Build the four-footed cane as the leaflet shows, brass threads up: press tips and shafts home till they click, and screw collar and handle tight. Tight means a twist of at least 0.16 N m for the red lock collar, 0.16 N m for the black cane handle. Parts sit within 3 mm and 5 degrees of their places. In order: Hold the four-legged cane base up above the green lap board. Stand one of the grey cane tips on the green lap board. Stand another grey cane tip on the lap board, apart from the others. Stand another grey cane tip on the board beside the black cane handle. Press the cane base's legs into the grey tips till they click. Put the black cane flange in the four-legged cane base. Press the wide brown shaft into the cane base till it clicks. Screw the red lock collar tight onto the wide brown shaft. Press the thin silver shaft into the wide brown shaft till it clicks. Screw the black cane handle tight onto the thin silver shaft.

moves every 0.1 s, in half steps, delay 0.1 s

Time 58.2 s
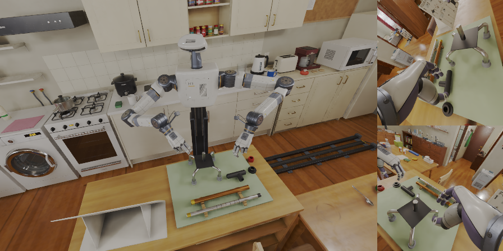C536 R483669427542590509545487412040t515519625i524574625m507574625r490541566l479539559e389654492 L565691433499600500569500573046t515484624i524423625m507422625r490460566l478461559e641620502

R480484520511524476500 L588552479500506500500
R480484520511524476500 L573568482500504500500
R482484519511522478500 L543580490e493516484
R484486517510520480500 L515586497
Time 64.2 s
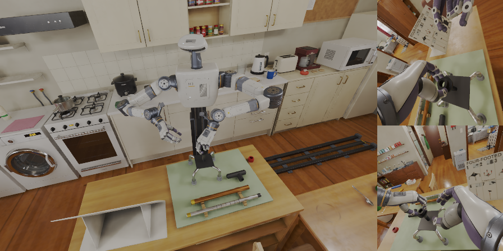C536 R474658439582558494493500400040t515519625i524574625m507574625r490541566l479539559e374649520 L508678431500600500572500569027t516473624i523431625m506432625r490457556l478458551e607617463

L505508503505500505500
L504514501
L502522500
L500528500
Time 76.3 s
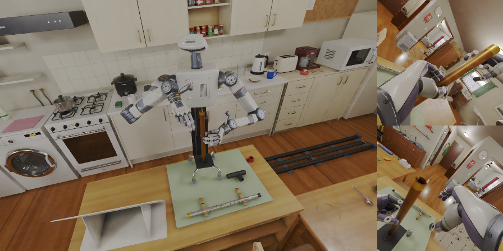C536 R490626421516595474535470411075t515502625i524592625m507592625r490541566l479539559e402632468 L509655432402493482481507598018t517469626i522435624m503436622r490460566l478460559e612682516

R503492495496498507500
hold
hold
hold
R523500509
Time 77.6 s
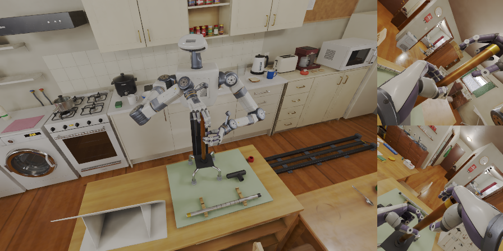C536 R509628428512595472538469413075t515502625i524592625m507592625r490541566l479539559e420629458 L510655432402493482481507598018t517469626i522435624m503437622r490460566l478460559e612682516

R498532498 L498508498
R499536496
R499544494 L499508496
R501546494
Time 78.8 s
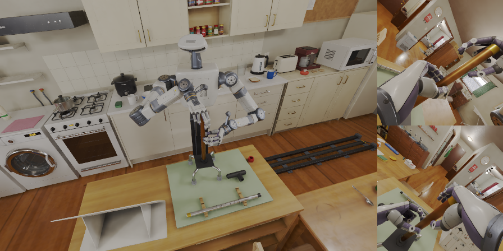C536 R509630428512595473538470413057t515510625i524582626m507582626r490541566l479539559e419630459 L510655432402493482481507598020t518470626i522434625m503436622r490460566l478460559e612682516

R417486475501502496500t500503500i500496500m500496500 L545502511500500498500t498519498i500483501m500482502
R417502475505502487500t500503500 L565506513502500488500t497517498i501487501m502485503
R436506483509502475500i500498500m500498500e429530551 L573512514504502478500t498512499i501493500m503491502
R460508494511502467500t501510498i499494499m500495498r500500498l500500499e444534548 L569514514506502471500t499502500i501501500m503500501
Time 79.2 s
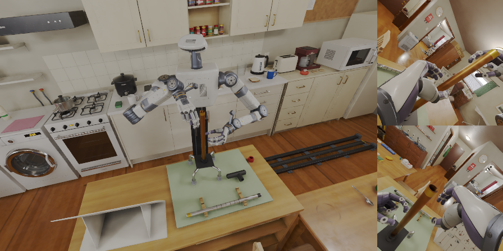C536 R494626424516595473536469412045t515516625i524576626m507576626r490541566l479539559e406631466 L518656434402496482481507598049t517484625i522420626m503421624r490460566l478460559e620676520

R483508505511504465500t500501500i500500499m500500499r500499500l501500500e462536539 L555514513507502465500t499499500
R492510509513504464500i500501500m500501500 L549514512507502463500
R494510509513504464500r500500501l500500501 L547514511508502461500i501500500
R492510509511504464500 L547514511508502461500
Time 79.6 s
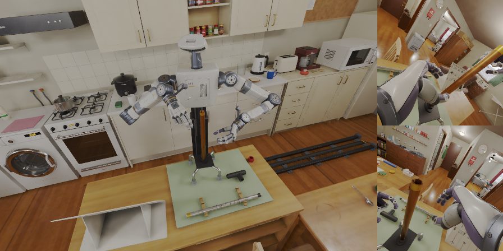C536 R490627424538590480527469409039t515520624i524574625m507574625r490540566l479539559e397638475 L531660437404521483484507599050t515486624i523421626m506421625r490460566l478460559e637654520

R494510509511504464500 L547514511506502460500
R494512509513502464500 L547514511505502462500
R494512511513502464500 L545514511507502463500
R494512511513504464500 L545516511507502463500
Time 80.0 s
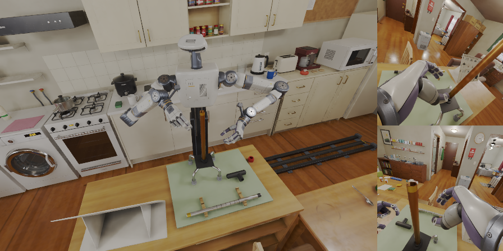C536 R489629427560578486516471406042t515518625i524575625m507575625r490540566l478539560e393647483 L541664439413547486487506599050t515486624i524421625m506421625r490460566l478460559e645633519

R494512509513504464500 L545518511508502461500
R494512509511504465500 L546520513505504462500
R496512509511502465500 L546526513503508462500
R496512509513502464500 L549532512503512464500
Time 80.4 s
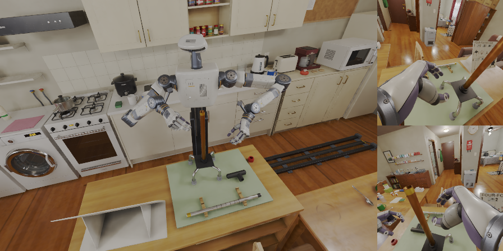C536 R488631429579561490507476403042t515518625i524575625m507575625r490540566l478539560e389655492 L551668441429570490490505599050t515486624i524421625m506421625r490460566l478460559e647624523

R496514509513504464500 L551538510501514464500
R496514509513504464500 L551542512499518465500
R496514511513504464500 L553548513496520467500
R496512511511504464500 L553550513496522467500
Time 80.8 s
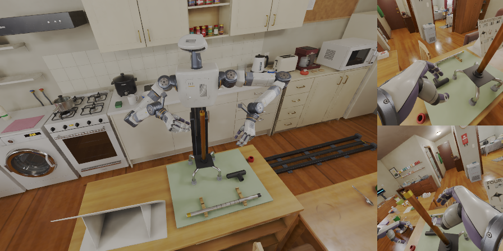C536 R488632431592540493499484401042t515518625i524575625m507575625r490540566l478539560e389663502 L562677444449586496501505600050t515486624i524421625m506421625r490460566l478460559e647620526

R498512510511502465500 L553550513496522467500
R502512511511502465500 L553552513498522469500
R511514508513504466500 L551552512498524469500
R531510506510502471500 L550552514496524469500
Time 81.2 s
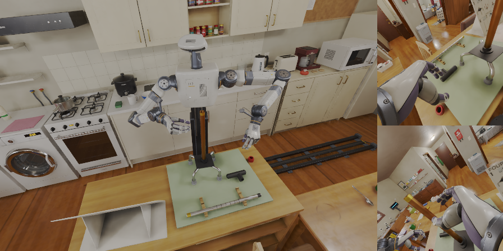C536 R488634433599515493494493400042t515518625i524575625m507575625r490540566l478539560e391671512 L574688447469595500518506598050t515486624i524421625m506421625r490460566l478460559e648619529

R553506502506502479500 L552556514496522469500
R564504498504502489500 L551568512496522471500
R566502497 L545580511497520473500
R560500496 L529590508498514481500
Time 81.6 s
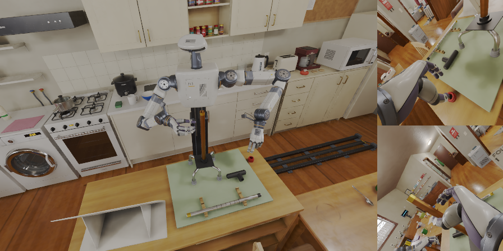C536 R497635434600500492492500400042t515518625i524575625m507575625r490540566l478539560e404683512 L585700449491600501535503594050t515486624i524421625m506421625r490460566l478460559e648619529

R549500498 L513590505500506490500
R537500497 L504578503
R529500498 L500558500
R527500499 L500544500
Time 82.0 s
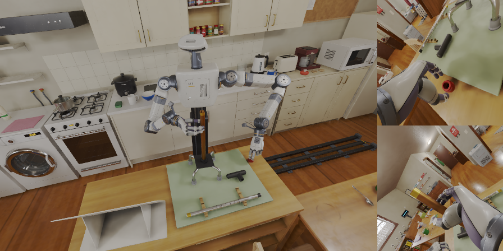C536 R508635433600500492492500400042t515518625i524575625m507575625r490540566l478539560e416688508 L590718451500600501541499591050t515486624i524421625m506421625r490460566l478460559e647626525

R525500499 L500534500e496514487
R515500499 L500520500
hold
hold
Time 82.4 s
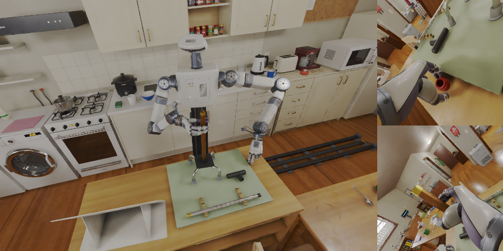C536 R512635433600500492492500400042t515518625i524575625m507575625r490540566l478539560e422689506 L590725451500600500541499591050t515486624i524421625m506421625r490460566l478460559e646630523

hold
Rr499500501
Rt501508500i497494500m497493500
Rt501514500i499495501m497494501
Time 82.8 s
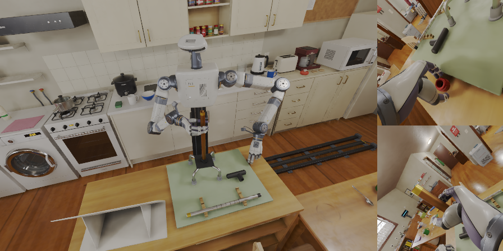C536 R512635433600500492492500400042t515518625i524575625m506575625r490540566l478539560e421689506 L590725451500600500541499591050t515486624i524421625m506421625r490460566l478460559e646630523

Rt502517499i499488497m498489496
Rt502517498i500488497m500489496
Rt503518497i500488497m500489496
Rt502514497i499489496m501490495
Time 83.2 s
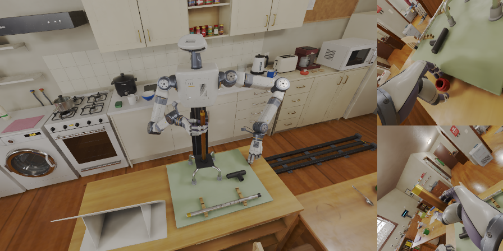C536 R512635433600500492492500400010t517537624i522562623m504562622r490540566l478539560e421689506 L590725451500600500541499591050t515486624i524421625m506421625r490460566l478460559e646630523

Ri499489496m501490495
Rt501511496i499489495m501490494
Rt501516494i499489495m500490494
Rt501521491m500492495
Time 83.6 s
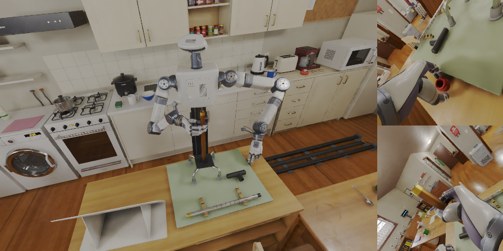C536 R512635432600500492492500400000t518543623i522557621m505556620r490540565l478539560e421689506 L590725451500600501541499591050t515486624i524421625m506421625r490460566l478460559e646630523

Rt501523489i499490495
Rt501524488
Rt501524487
Lt500494500i500506500m500506500
R502504500 Lt500497500i500501500m500501500
R502508500 L502502500t501488499i499506499m500505499r500500499l501500499
R502510500 Lt500496500i500505500m500505500r500500501l501501500
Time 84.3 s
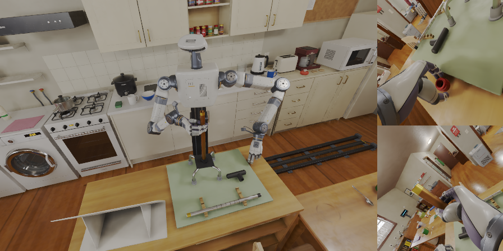C536 R512635433600501492492499400000t518545622i522557621m505556620r489541564l478539560e421689506 L590725451500600501541499591044t515483624i524424625m506424625r490460566l478460559e646630523

R502514498 Lt500496500i500505500m500505500
L500504498t499498500i500504500m500504500r500500501
Lt500497500i500499500m500504500
L500504500t500494499i500503499m500503499r500500499
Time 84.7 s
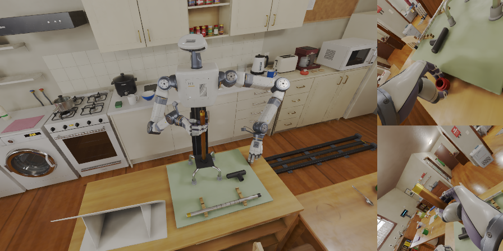C536 R512635433600501492492498400000t518545622i522557621m505556620r489541564l478539560e421689506 L590725451500600500541500591035t515478624i524429625m506429625r490460567l479461559e646630522

L500504500t502483496i499508498m500507498r500500497l500499498
Lt502477493i499512497m500510496l500500497
L500504498t501482495i499509498m500508497r500500497l501500497
L500506498t501482495i499510498m500509497r500500497l501500497
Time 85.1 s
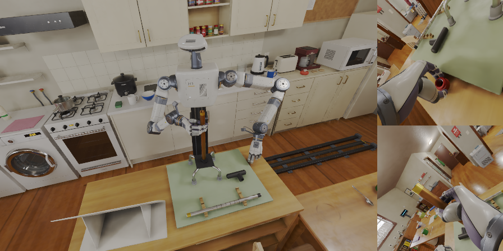C536 R512635433600502492492498400000t518545622i522557621m505556620r489541564l478539560e421689506 L590726451500600500541500591031t516476624i524429625m506430625r490460564l479461558e646630522

L500502498t501480495i498511498m499510497r500500497
L502482500t502477493i498512497m499511496r500500497l500500498
L502458500t502475492i498513497m500512496r500500497l500500498
L498428498t502473492i498515497m500513496l500500498
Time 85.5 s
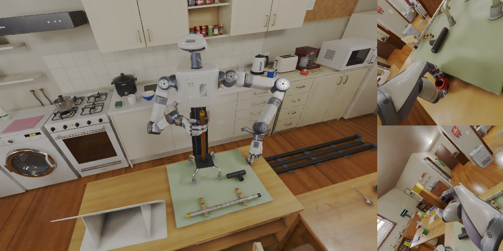C536 R512635433600502492492498400000t518545622i522557621m505556620r489541564l478539560e421689506 L590725451500600501541499591030t516476624i524430625m506430624r491460561l479461555e646629523

L493408495r500499497l500499498
L483398493500502500500
L473398493t502475492i499514496l500499499
L463398491t501479494i499512497m500511497r499499499l500499499
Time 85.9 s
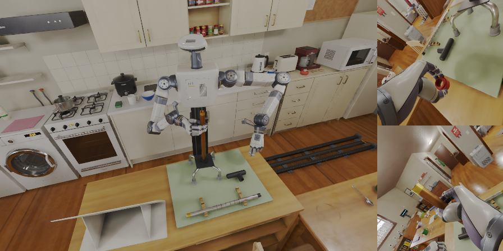C536 R512635433600502492492498400000t518545622i522557621m505556620r489541564l478539560e421689506 L589707450500600500541500591030t516475624i524430626m506431625r491460558l479460552e647621527

L460400488500502500500t501481495i499511497m500509497
L456400487t501483496i498509498m500508498r499499499l500499499
L454400487t501485496i498508498r500499499
L454402487500502502500t501486497m500507498r500498499
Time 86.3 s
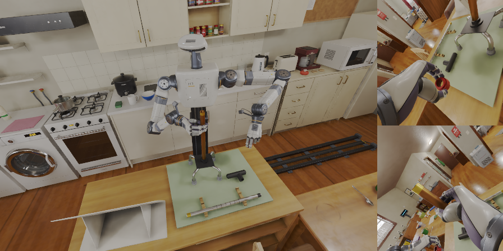C536 R512635433600502492492498400000t518545622i522557621m505556620r489541564l478539560e421689506 L581686449501600500542500591031t515476624i524430626m506431625r490459557l478459551e648619528

L456404487i499507498m500506498
L456402487502502500500t501484496i499509498m500507497
L454400487502502500500t501482495m500508497e490504439
L456402487500502500500t501481495i499510498
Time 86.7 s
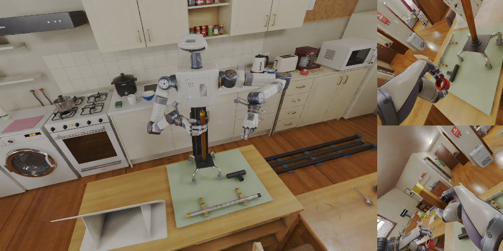C536 R512635433600502492492498400000t518545622i522557621m505556620r489541564l478539560e421689506 L571665446500600500543500590031t515476624i524430625m506431625r490457556l478458551e646620520

L456404487500502500500t501479494i499511497m500509497
L454402487t501477494i499512497m500510497
L454402485500502500500
R500514498 L454400485500502500500
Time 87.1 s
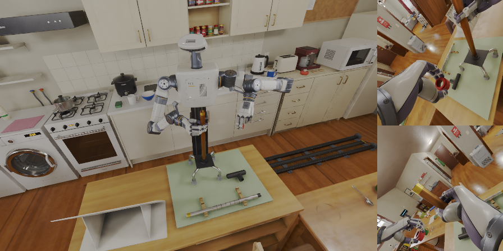C536 R512635433600502492492498400000t518545622i522557621m505556620r489541564l478539560e421689506 L561644444500600500545500589030t515476624i524431625m506431625r490457556l478458551e642620505

L456402487t502479494i498511497e459464418
Re495502507 L456402487500502500500t502481495i498510498m500509497e454456424
L454402487t501482495i498509498e447450426
L452406486502502500500t501483496e444450432
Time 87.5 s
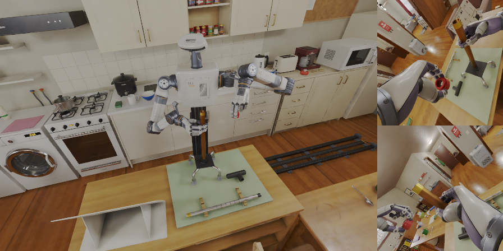C536 R512635433600501492492498400000t518545622i522557621m505556620r489541564l478539560e420688506 L552623442500600499546501589030t515476624i524430625m506431625r490457556l478458551e633613488

L446406483m500508498e438444435
L434420481500502500500t501484496e432442440
L421434478i499509498
L407456475
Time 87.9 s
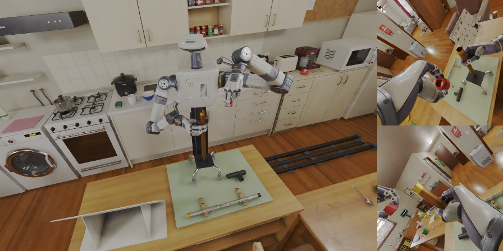C536 R512635433600501492492498400000t518545622i522557621m505556620r489541564l478539560e420688506 L540604439500600500547500588031t515476624i524430625m506431625r490457556l478458551e620602474

L399476474t501485496m500507497
L399492474i499508498
L405500475
L429512480t501483496i499509498m500508498
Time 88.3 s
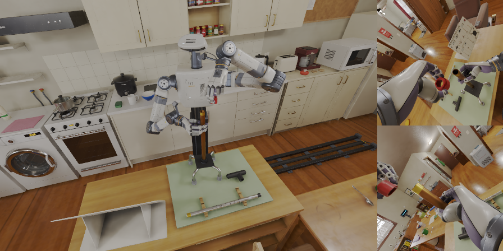C536 R512635433600501492492498400000t518545622i522557621m505556620r489541564l478539560e420688506 L520597435500600500547500588031t515476624i524430625m506431625r490457556l478458551e602593463

L452522486t501478494i499511497m500510497
L477526493t502477493i498512497
L493526496
L500524498t502478494i498511497
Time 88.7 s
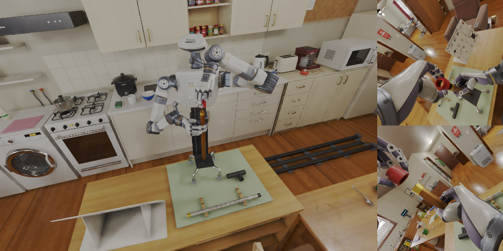C536 R512635433600501492492498400000t518545622i522557621m505556620r489541564l478539560e420688506 L509601432500600500547500588030t515476624i524431625m506431625r490457556l478458551e593593459

L500520498
L500512498
L500506498t501480495m500509497
hold
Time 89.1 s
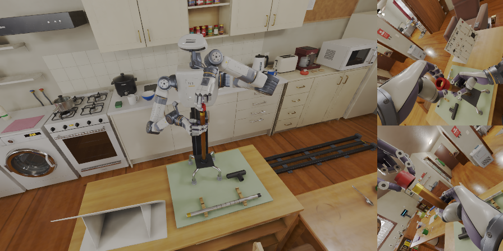C536 R512635433600501492492498400000t518545622i522557621m505556620r489541564l478539560e420688506 L508605432500600500547500588030t515476624i524430625m506431625r490457556l478458551e594596459

Lt501481495i499510498
Lt501481495
Lm500508497
L501500496t501482495
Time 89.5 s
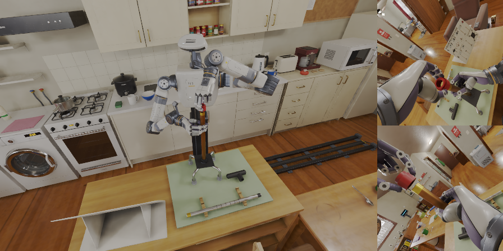C536 R512635433600501492492498400000t518545622i522557621m505556620r489541564l478539560e420688506 L508605432500600500547500588031t515476624i524430625m506431625r490457556l478458551e594596459

Lt501483496i499509498
L501502496
hold
hold
hold
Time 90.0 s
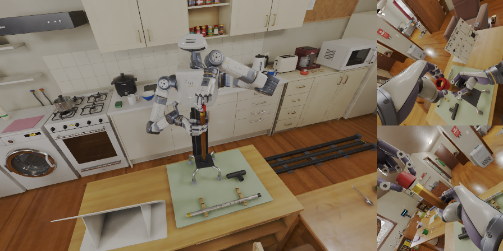C536 R512635433600501492492498400000t518545622i522557621m505556620r489541564l478539560e420688506 L509605432500600500547500588031t515476624i524430625m506431625r490457556l478458551e594596459

L500504498502502502500
R503514496 L500508498504502503500
L503514496504500503500
L501516496
L500516498
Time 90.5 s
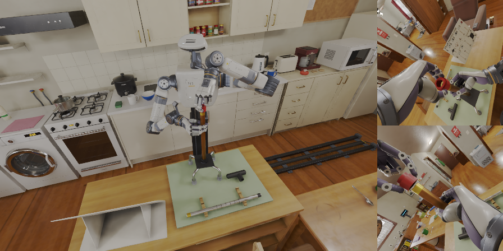C536 R512635433600501492492498400000t518545622i522557621m505556620r489541564l478539560e420688506 L509607432498600501548500588031t515476624i524430625m506431625r490457556l478458551e595597459

L500516498
L500516498
L500514498
L501508496
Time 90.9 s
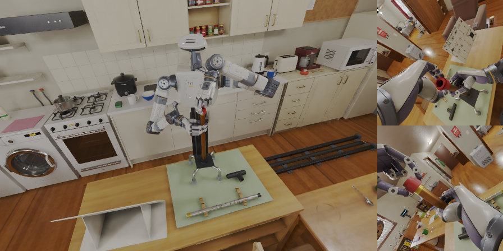C536 R512635433600501492492498400000t518545622i522557621m505556620r489541564l478539560e420688506 L509610432498600502548500588031t515476624i524430625m506431625r490457556l478458551e595599459

L501504496
hold
hold
L501500496498500498500t501491498i499504499m500503499
L499500496496500497500t500501500i500501500m500501500
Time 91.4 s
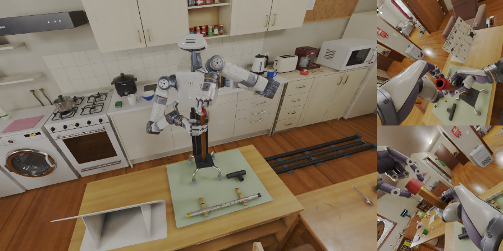C536 R512635433600501492492498400000t518545622i522557621m505556620r489541564l478539560e420688506 L509611432498600501548500588031t515477624i524431625m506431625r490457556l478458551e596600459

L499500496496500497500t500502500i500498500m500498500e498490502
L505502495t500504500i500496500m500496500e505490505
L534502480t500505500i500492500m500492500r500501502l500501501e526504511
L559502471i500494500m500494500r500503503l501503503
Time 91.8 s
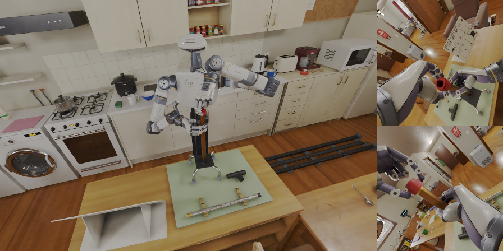C536 R512635433600501492492498400000t518545622i522557621m505556620r489541564l478539560e420688506 L509611431500600500548500588037t515480624i524428626m506428625r490457556l478458551e596598459

L538502505r500502506l500502505
L493502547t500501500r500501504
L440500557r500500503l500500502
L411500537t500499500i500503500r500500502l500499503
